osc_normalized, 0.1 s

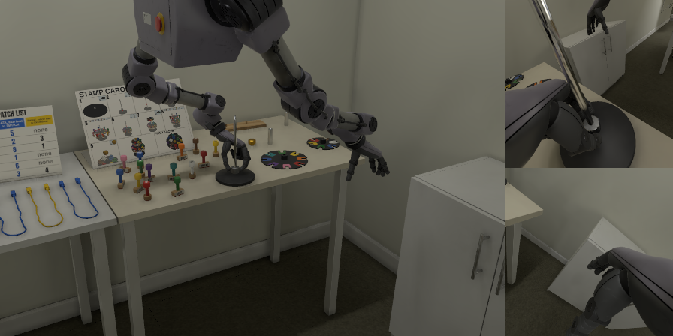R 604 17 890, 0 0 -100, 100 0 0, 96, tips 15 -12 123, 26 105 124, 5 106 125, -16 106 122, -40 102 103. L 310 360 842, -16 -32 -94, -91 42 1, 33, tips 15 -23 124, 23 -71 125, 5 -71 125, -11 -40 66, -27 -38 59. Base. Camera -495 -1166 1608, 45 79 -41, 87 -49 1

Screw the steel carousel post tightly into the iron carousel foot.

[0.000, 0.000, 0.000, 0.000, 0.000, 0.000, -1.00, 0.000, 0.000, 0.000, 0.000, 0.000, 0.000, 0.000, 0.000, 0.000, 0.000, 0.000, 0.000, 0.000, 0.000, 0.000, -0.003, 0.003, 0.000, -0.003, -0.002, 0.220, 0.31, 0.000, 0.000, 0.000, 0.000, 0.000, 0.000, 0.000, 0.000, 0.000, 0.000, 0.000, 0.000, 0.000, 0.000, 0.000, 0.000, 0.000, 0.000]
